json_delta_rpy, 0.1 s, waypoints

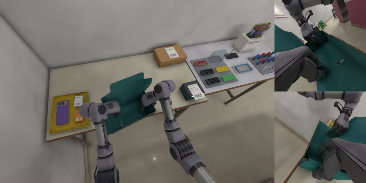R 619 -104 855, 1 -6 -100, -3 100 -6, 45, tips 15 13 125, 24 82 126, 5 63 125, -12 64 122, -27 38 60. L 621 103 856, 7 -9 -99, -21 97 -10, 0, tips 14 -38 123, 21 -50 126, 5 -45 62, -12 -43 55, -28 -40 51. Base. Camera 342 78 1634, 45 -16 -88, -24 -97 5

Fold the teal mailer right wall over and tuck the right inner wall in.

{"right": {"position": {"x": -1.6, "y": -5.5, "z": -4.3}, "rotation": {"roll": -0.5, "pitch": 0.6, "yaw": -0.7}, "thumb": {"thumb_x": 0.1, "thumb_y": 0.1, "thumb_z": -0.7}, "index": {"index_x": 0.6, "index_y": 0.4, "index_z": -0.7}, "middle": {"middle_x": 0.0, "middle_y": -1.8, "middle_z": -1.4}, "ring": {"ring_x": 0.4, "ring_y": -5.8, "ring_z": -2.3}, "little": {"little_x": 0.3, "little_y": 0.1, "little_z": 0.1}}, "left": {"position": {"x": -1.9, "y": -1.5, "z": -5.6}, "rotation": {"roll": -0.5, "pitch": 0.7, "yaw": 0.5}, "grip": 0.01, "thumb": {"thumb_x": 3.9, "thumb_y": -20.9, "thumb_z": -8.2}, "index": {"index_x": -1.9, "index_y": 21.1, "index_z": -11.9}, "middle": {"middle_x": 0.0, "middle_y": 0.6, "middle_z": 0.7}, "ring": {"ring_x": 0.2, "ring_y": -0.1, "ring_z": 0.0}, "little": {"little_x": 0.2, "little_y": 0.0, "little_z": -0.2}}, "base": {"forward": 0.2, "left": -0.1, "turn_left": 0.0}}
